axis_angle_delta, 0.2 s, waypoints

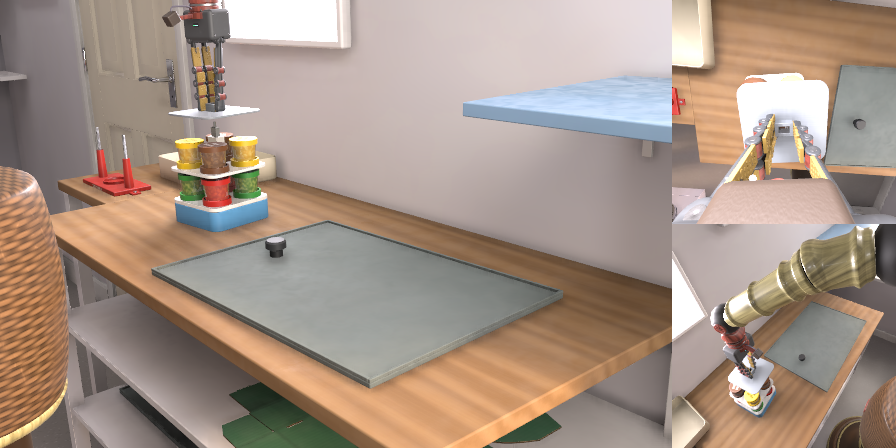R 639 215 1057, 0 -1 -100, 10 -100 1, 27. Base. Camera -173 -1149 1259, 61 74 -29, 76 -64 -4

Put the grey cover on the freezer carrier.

position: 1.0 2.0 -0.3; rotation: 0.84 -0.55 0.03 0.5; gripper: 0.0
base: 0.0 0.0 0.0
